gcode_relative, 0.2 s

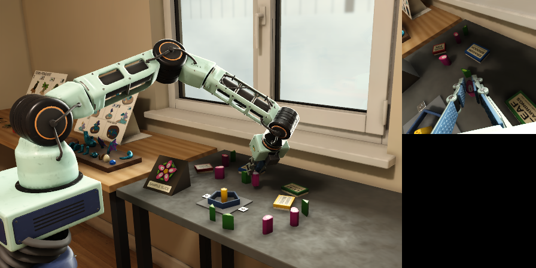R 651 -140 869, 37 60 -71, 85 -53 0, 18. Base. Camera -394 -875 1343, 71 65 -27, 67 -74 -4

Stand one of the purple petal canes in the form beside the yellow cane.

G91 G1 X-5.8 Y-1.6 Z25.0 A0.0 B-0.1 C-6.2 S1.4
